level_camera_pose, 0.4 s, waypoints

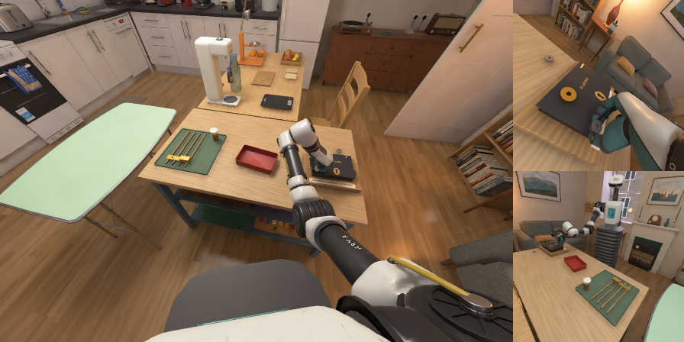R 274 587 483, 0 100 0, 98 0 -21, 19, tips 16 29 124, 24 63 126, 7 64 125, -10 41 64, -21 39 59. Base. Head -8 49. Camera 1425, 0 79 62, 100 0 0
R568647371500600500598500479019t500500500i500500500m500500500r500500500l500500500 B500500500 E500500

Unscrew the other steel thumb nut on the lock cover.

R568647371500600500572500569004t500511497i499494499m500495498r500500496l501501496
